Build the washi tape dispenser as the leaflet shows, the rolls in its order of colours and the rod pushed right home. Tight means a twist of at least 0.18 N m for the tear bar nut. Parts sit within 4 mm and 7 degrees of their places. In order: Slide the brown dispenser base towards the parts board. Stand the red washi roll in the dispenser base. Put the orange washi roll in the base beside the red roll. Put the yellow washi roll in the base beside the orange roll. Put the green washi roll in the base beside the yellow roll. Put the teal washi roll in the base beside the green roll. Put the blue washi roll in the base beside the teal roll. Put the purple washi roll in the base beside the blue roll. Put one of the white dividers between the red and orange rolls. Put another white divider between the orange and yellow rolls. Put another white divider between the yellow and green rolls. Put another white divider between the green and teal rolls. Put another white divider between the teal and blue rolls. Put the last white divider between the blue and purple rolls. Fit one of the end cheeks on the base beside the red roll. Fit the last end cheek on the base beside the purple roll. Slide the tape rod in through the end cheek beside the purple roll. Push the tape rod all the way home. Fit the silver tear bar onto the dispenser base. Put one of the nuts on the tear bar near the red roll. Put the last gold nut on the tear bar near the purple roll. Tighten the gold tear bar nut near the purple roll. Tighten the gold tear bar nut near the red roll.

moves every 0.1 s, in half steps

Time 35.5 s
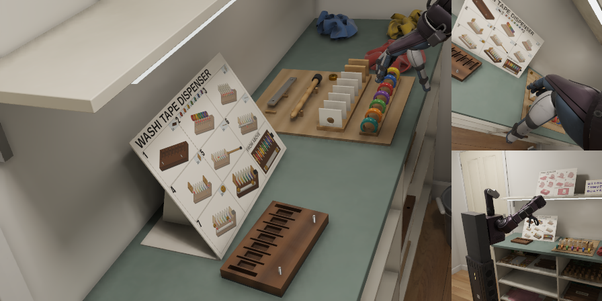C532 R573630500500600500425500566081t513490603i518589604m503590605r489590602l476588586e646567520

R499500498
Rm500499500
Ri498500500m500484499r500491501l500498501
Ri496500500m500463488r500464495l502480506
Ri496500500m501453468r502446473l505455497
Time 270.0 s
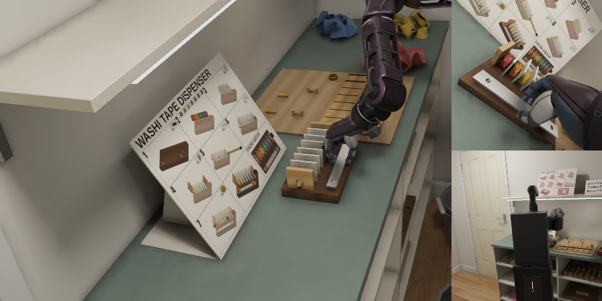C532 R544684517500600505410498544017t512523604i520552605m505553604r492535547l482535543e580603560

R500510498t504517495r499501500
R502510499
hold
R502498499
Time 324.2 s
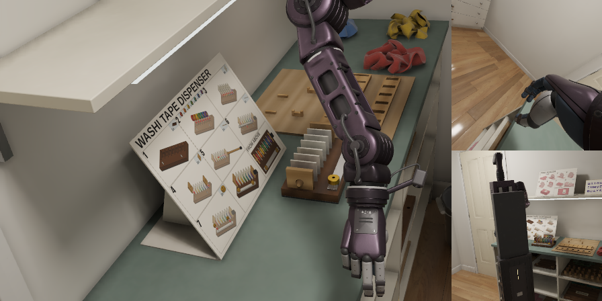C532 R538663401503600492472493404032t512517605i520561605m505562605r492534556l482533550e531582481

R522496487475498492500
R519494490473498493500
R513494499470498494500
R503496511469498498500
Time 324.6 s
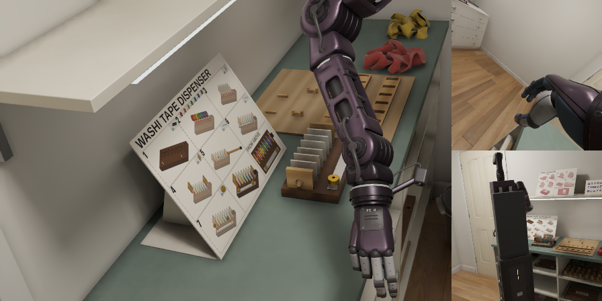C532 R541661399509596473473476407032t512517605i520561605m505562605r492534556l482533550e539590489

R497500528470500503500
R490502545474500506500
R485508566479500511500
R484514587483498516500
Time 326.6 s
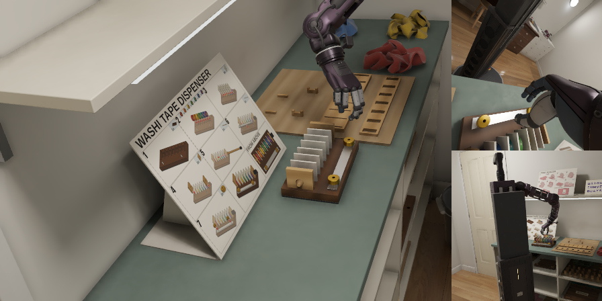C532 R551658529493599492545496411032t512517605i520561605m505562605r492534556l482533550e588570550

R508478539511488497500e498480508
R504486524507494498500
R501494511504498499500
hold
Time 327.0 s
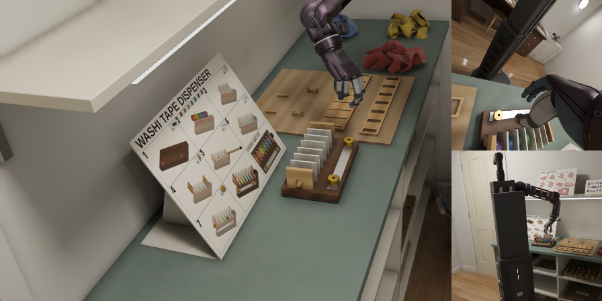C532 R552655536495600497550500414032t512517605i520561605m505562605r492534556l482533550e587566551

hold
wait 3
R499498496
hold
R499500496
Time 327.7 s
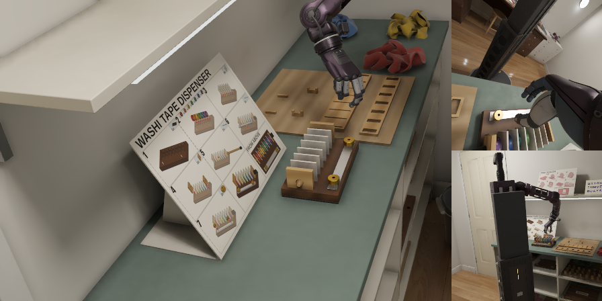C532 R552655536495600498550500414032t512517605i520561605m505562605r492534556l482533550e587566551

hold
hold
R499508498t501498500i499502500m500501500
R499520498
R500542498m500501500
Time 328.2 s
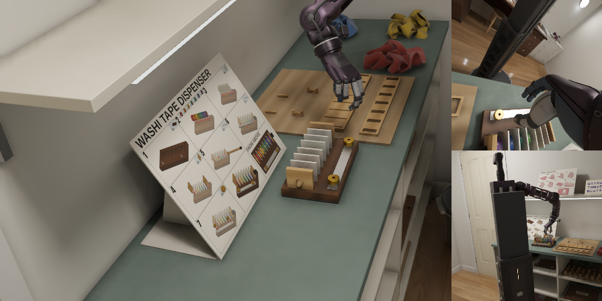C532 R552658536495600498550500414034t513516605i520563605m505562605r492534556l482533550e587568551

R500560498e477544478
R499568498
R498568500
R501552496
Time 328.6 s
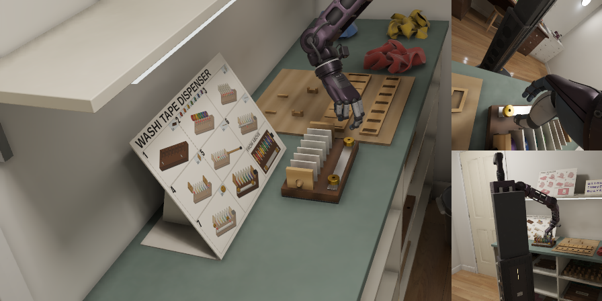C532 R552672536496600497550500414035t513515605i519563605m505563605r492534556l482533550e583580544

R501530496
R501514496
hold
hold
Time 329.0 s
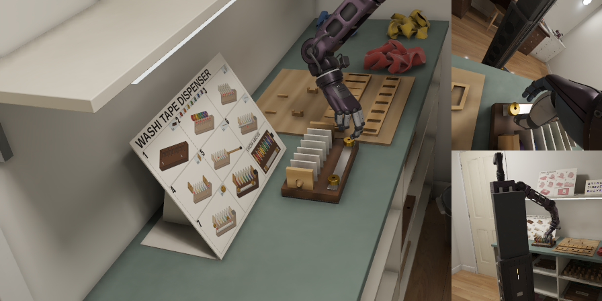C532 R552676536495600497550500414035t513515605i519563605m505563605r492534556l482533550e581584541

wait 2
R500498498
hold
R500498500
hold
R500498498
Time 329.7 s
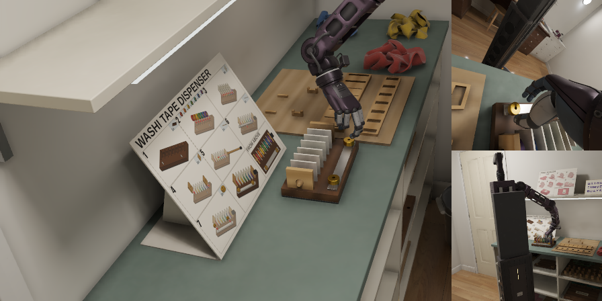C532 R552676536495600497550500414035t513515605i519563605m505563605r492534556l482533550e581584541

hold
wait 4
R501500496500482498500e481498495
R501500496500462498500e462492494
R499502496500432500500e447488490
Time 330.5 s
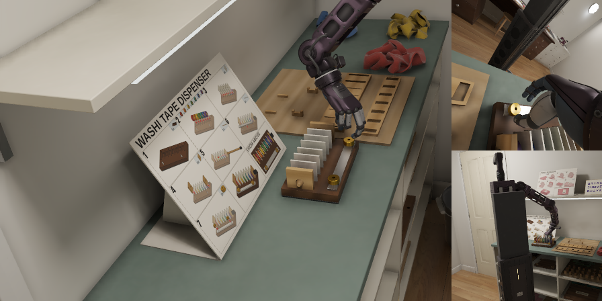C532 R552676536497600497562500421035t513515605i519563605m505563605r492534556l482533550e578582541

R499502496500406500500e438486486
R499502498500394500500
R500502498500392500500e456490487
R502502499500392498500
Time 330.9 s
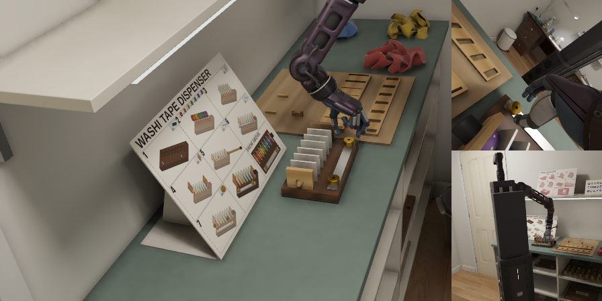C532 R552677535499600495599500485035t513515605i519563605m505563605r492534556l482533550e567580539

R500502498500392498500
R499504498500392500500
R500504498500392500500
R500504498500392500500
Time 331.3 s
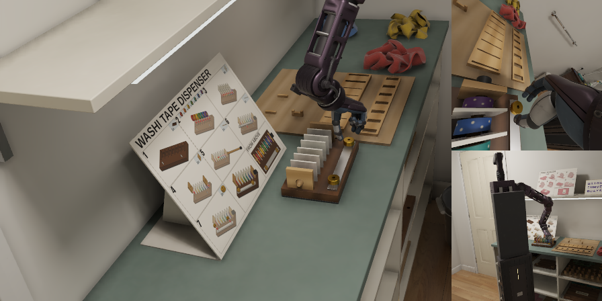C532 R552678535504600496578500563035t513515605i519563605m505563605r492534556l482533550e563578538

R499504498500394500500
R499504498500392500500
R501504496500400502500
R501508496500438502500
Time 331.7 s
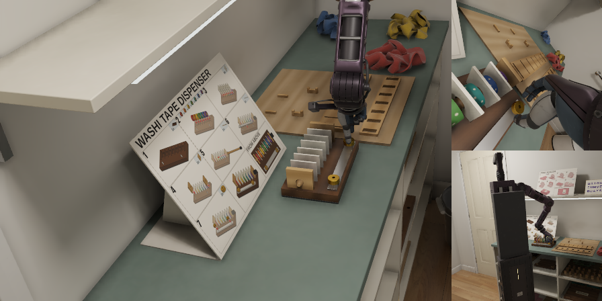C532 R552679535506600499510500599035t513515605i519563605m505563605r492534556l482533550e564577539

R500512498502480500500
R499516498
R499514498
R500508498
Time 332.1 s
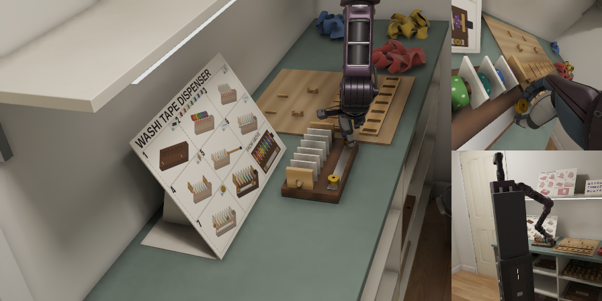C532 R552682535506600500501500600035t513515605i519563605m505563605r492534556l482533550e565580538

hold
hold
hold
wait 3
R500500500500504502500t500511500i500489500m500490500
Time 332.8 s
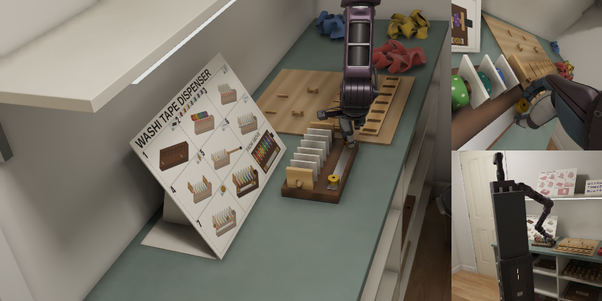C532 R552683535506600500501500600035t513515605i519563605m505563605r492534556l482533550e565580537

R500500500500508502500t500505500i500497500m500498500
R500500500500510502500t500504500i500496500m500497500
R500500498500512500500t500505500i500498500
R500498498500522500500t500505499i500495499m500496499r500500499
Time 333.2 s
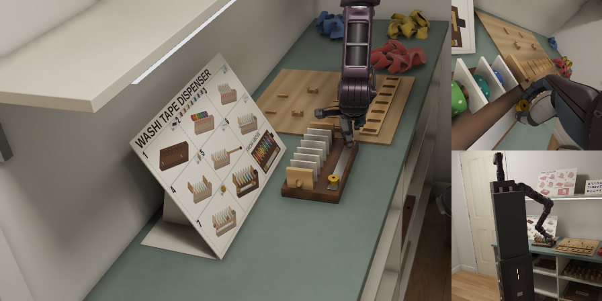C532 R552683535505600499509500600023t513522605i520557606m505558605r492534556l482533550e565580537

R500498498500540500500t501510497i500493498m500494498r500500497l500500498
R500500500500570500500t501511496i499492498m500493498
R502498499500598500500t502512496l501500498
R502498499500612500500t502513496i499493498r500500498l501500498
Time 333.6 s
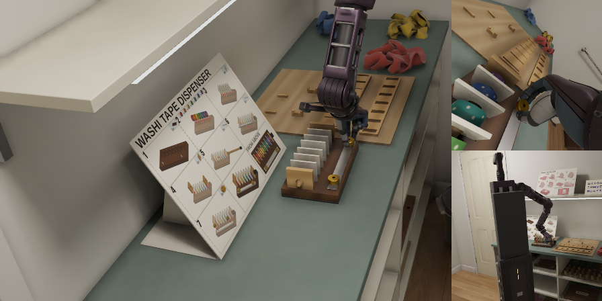C532 R552683536503600497556500583020t512524604i520555605m505556605r492534553l482533548e564581536

R502498499498614500500t502514496i499492498m500494498r500500498
R502498499498614500500r500500498l500500498
R503498497500616500500r500500498l500500498
R503498497500614500500r500500498
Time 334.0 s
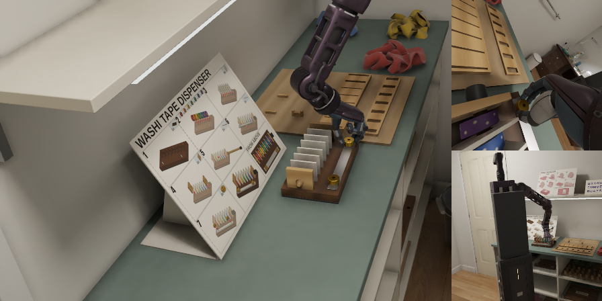C532 R552683536500600495599501512019t513524604i521555605m506556605r492534551l483533546e565584535

R503498497498614500500
R501498494498614500500r500501498l500501498
R501498494500612500500
R501498494500614500500
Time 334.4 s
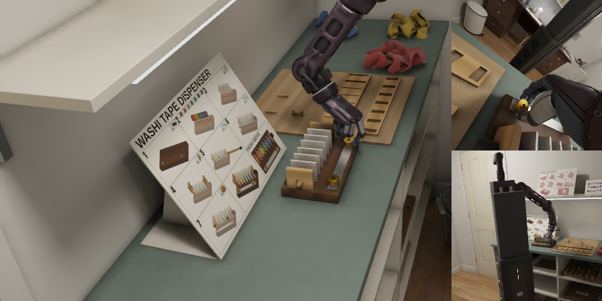C532 R552683536497600496574500433019t513523604i521555605m506555605r492534548l482534544e571586536

R501498494498614501500e560500524
R501498494500612502500t502515496r499501499l500501499
R501498494500610500500
R500498494500606500500
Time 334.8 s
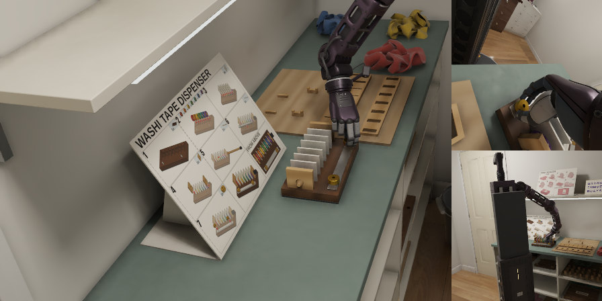C532 R552683536495600500498500400019t513523604i521555605m506555605r492535547l482535543e584584542

R500498494500602502500
R500498494500602502500
R500498494500594502500
R500498494500560500500
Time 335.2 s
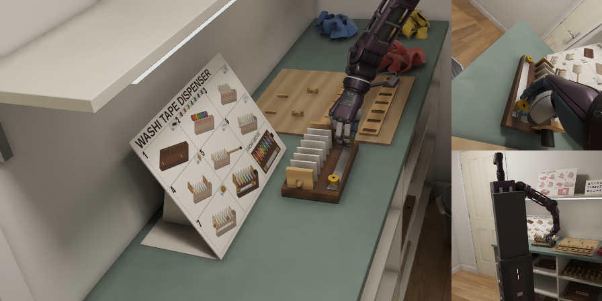C532 R553683536496600503430500429019t513523604i521555605m506555605r491535547l482535543e600582544

hold
Rt503512497i498493498m500495499r500501499
R499498496t503510497i498495498m500496499
Rt502508498i499496499m500497499
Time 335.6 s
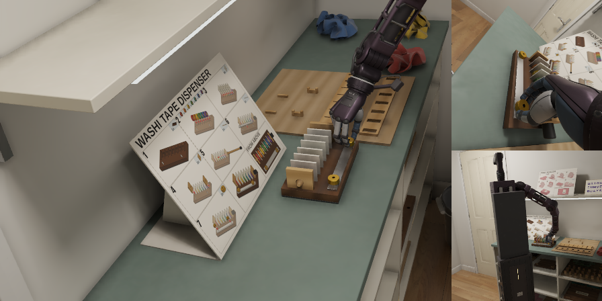C532 R553683536497600503424500435020t513523604i520555605m506555605r491536547l482535543e602582544

R499498496500496500500t500503500i500498500m500499500r500499500
R499498496500490500500t499499500i501501500m500501500
R499498496500480500500t499497500i500503500m500503500
R501500496500468500500t500496500i500505500m500506500
